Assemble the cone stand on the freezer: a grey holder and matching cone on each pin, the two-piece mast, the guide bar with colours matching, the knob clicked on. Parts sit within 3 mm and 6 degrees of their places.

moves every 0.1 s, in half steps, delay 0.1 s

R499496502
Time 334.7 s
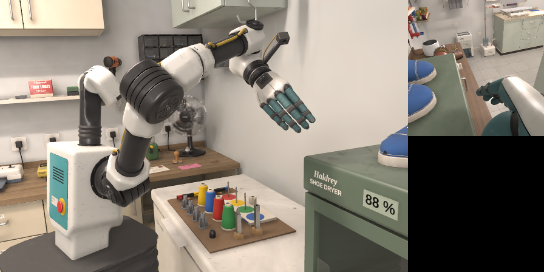C511 R556528433563576483480495402096t515488623i521606624m504606625r487607622l472604602e475508414

R497492500
R496482499e501490496
R493466500e500472493
R493452500501500498500e498456493
R494444501e498450499
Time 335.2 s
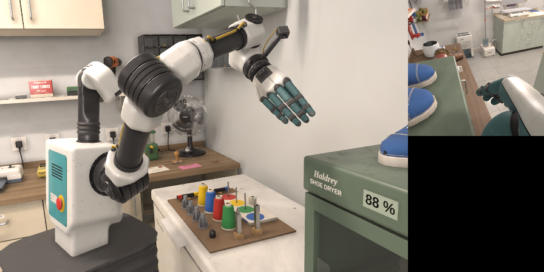C511 R556523432563576483480495402096t515488623i521606624m504606625r487607622l472604602e474505414

R497444500e498448503
R499450502e500452500
R500456503e502456497
R500454503e501454498
R499454504e501454498
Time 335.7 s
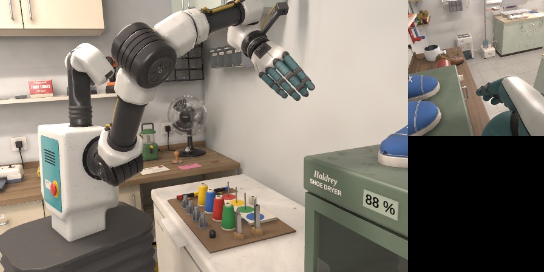C511 R555510432563576484480495402096t515488623i521606624m504606625r487607622l472604602e473491414

R499456504e501456498
R499456504e503458500
R499460504e504460498
R499458504e504458498
R500458503e504458498
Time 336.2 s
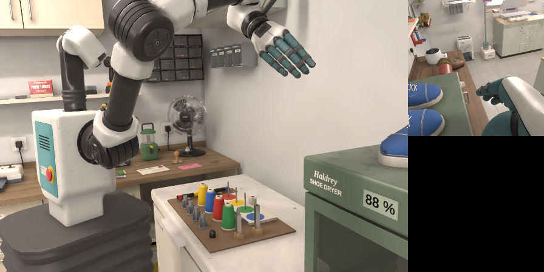C511 R556499432563576484480495402096t515488623i521606624m504606625r487607622l472604602e472479415

R500462503e505460496
R499474504e508468493
R499488504
R500498503499500502500
hold
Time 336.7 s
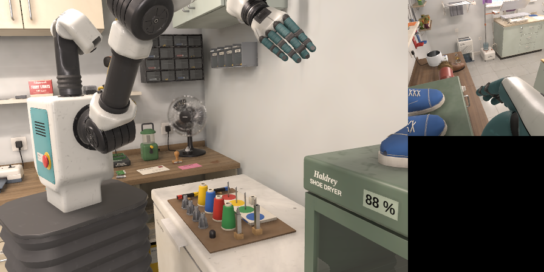C511 R556493433563576484480495402096t515488623i521606624m504606625r487607622l472604602e473469414

hold
hold
hold
B500502499
B499508497
B498517494
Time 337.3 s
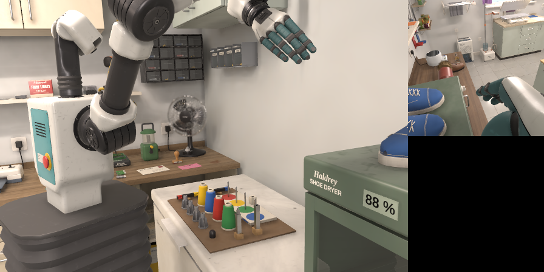C511 R556493432563576483480495402096t515488623i521606624m504606625r487607622l472604602e473469415

R491492508 B497526491
B496535488
B495543486
B494549484
B494554481
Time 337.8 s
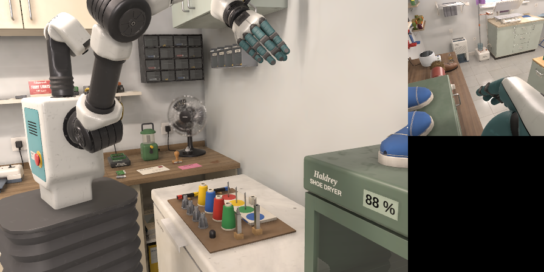C511 R542493438562576481477495403096t515488623i521606624m504606625r487607622l472604602e458468423

B494558479
B494561479
B494563479
B494562479
B494559479
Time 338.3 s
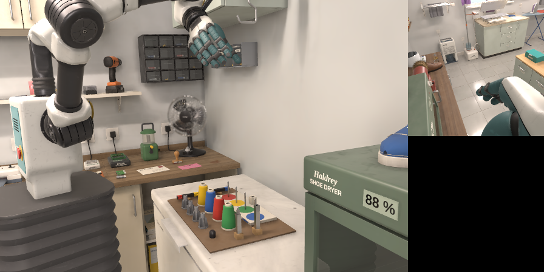C511 R515493448560576477469495405096t515488623i521606624m504606625r487607622l472604602e430469441

B493558480
B494553482
B495548483
B496540486
B496534488
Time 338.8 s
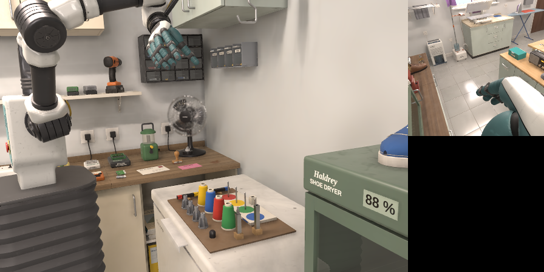C511 R489492461559576472463495407096t515488623i521606624m504606625r487607622l472604602e405469458

B497525491
B498516495
B499507498
hold
hold
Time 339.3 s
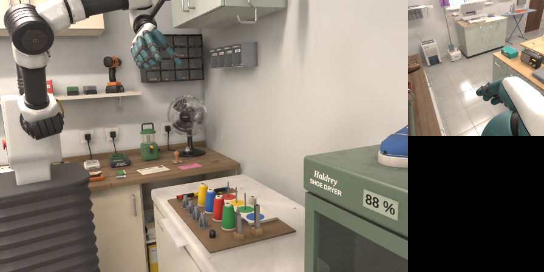C511 R479493467558576470460495408096t515488623i521606624m504606625r487607622l472604602e395470466

hold
hold
hold
hold
hold
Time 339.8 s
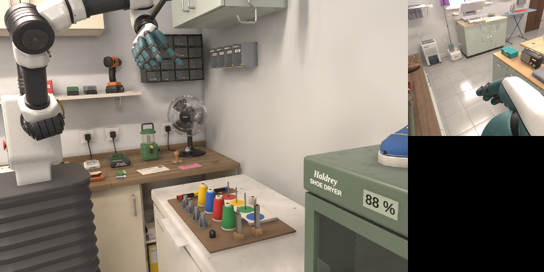C511 R480493466558576471460495408096t515488623i521606624m504606625r487607622l472604602e395469467

hold
hold
Ri499500500m500495500r500499500
R497496505i497500500m500471496r500482501l500495503
Ri495500500m501446477r501452490l503467506
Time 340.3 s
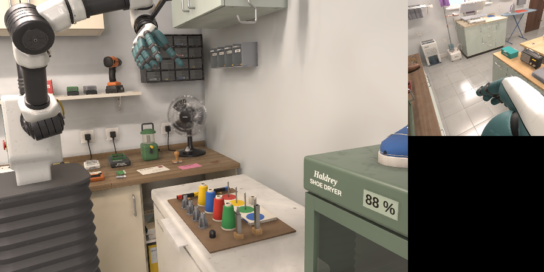C511 R480493466558576471460495408096t515488623i521606624m504605625r487606622l472604602e395469467

Ri495500500m502447460r502437461l507440489
Rm502468455r502456449l507442460
Rr501482461l502470454
Rm500499489r501498480l501494469
Rm500499496l501501491
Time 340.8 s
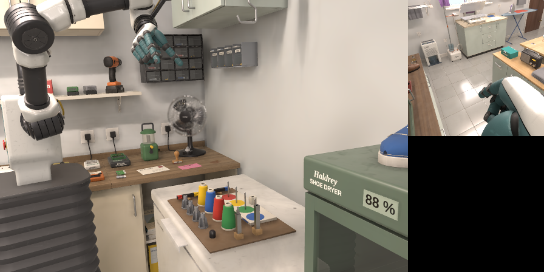C511 R479493467558576470460495408072t515488623i515605624m506544578r489541575l478537572e395469467

Rr500500495l501500498
Rr500500498l501500498
hold
hold
Rl500500499
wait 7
R503500504503498499500
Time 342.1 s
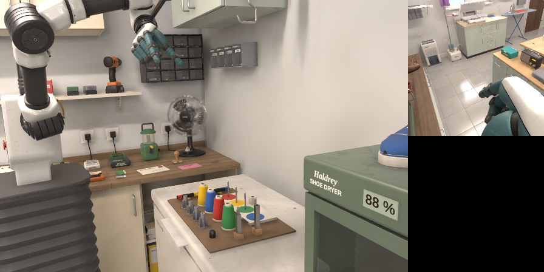C511 R479493467558576471460495408072t515488623i515605624m506543574r490540566l479539560e395469467

R506506507
R509512509507496499500
R515516511510494498500
R518520513514492498500
R520526518517490497500
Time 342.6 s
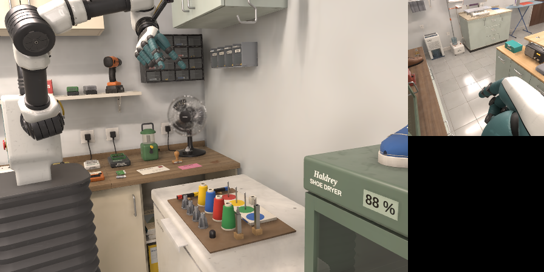C511 R482496468560577477463501407072t515488623i515605624m506543574r490540566l479539560e396470465

R525530523520488494500
R528534526523486493500
R529536531526486492500
R532538539530484492500
R536540546533484491500
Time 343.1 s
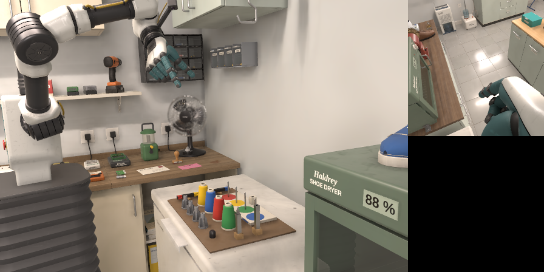C511 R490505475565576500475522406072t515488623i515605624m506543574r490540566l479539560e399476460

R536540550536482490500
R537538557536480488500
R538534560536480488500
R537532566535480486500
R537528568534480485500
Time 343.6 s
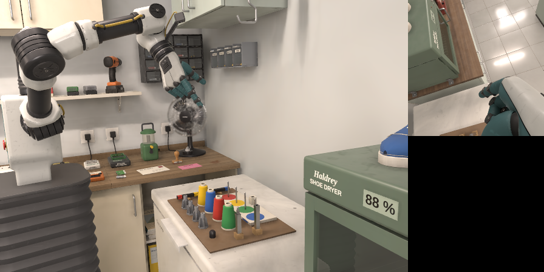C511 R500516490569564534493552415072t515488623i515605624m506543574r490540566l479539560e404486454

R536522570534478483500
R535518572533478482500
R530514573533478480500
R527510574534478479500
R524502575534478479500
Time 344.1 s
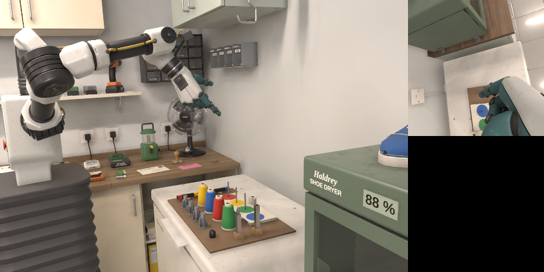C511 R509521509568538563518575436072t515488623i515605624m506543574r490540566l479539560e410496450

R519498577535478477500
R514492575538480476500
R510488573542482476500
R505482569544482476500
R498476565547482476500
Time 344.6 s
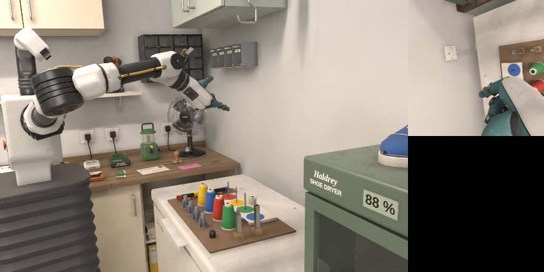C511 R513518529559499581543585469072t515488623i515605624m506543574r490540566l479539560e415508448

R493468557549484476500
R488464550550486477500
R484460539553490476500
R479456530555492477500
R476450518561492478500e515582505
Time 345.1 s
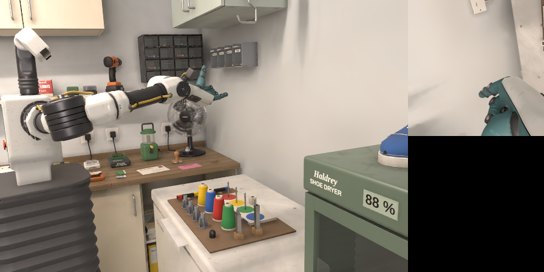C511 R510508541544452576562578513072t515488623i515605624m506543574r490540566l479539560e420523447

R474444503567492480500e515586511
R474442485576494485500e514604513
R472436469581496492500e516616523
R476446458582496499500
R481456451581494501500
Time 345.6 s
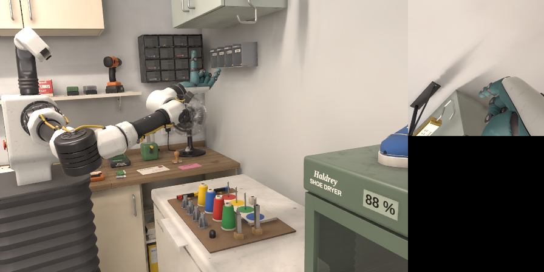C511 R503492534533411531568545558072t515488623i515605624m506543574r490540566l479539560e423544449

R487466448581494502500
R493478444579494506500
R498492444578494508500
R499504446577494510500
R501518450576494511500
